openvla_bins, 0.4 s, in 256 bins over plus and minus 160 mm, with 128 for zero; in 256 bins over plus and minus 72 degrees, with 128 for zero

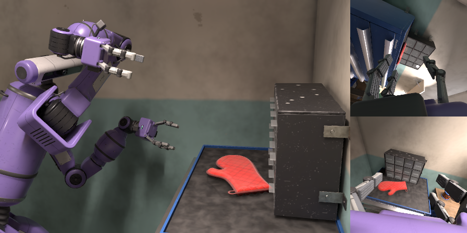R -109 -162 1063, 96 27 -4, -12 30 -95, 128. L -16 85 1542, 85 18 -50, 32 -93 21, 82. Camera 666, -4 -96 -26

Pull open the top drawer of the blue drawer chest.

128 128 128 128 128 128 255 149 168 113 149 131 112 123
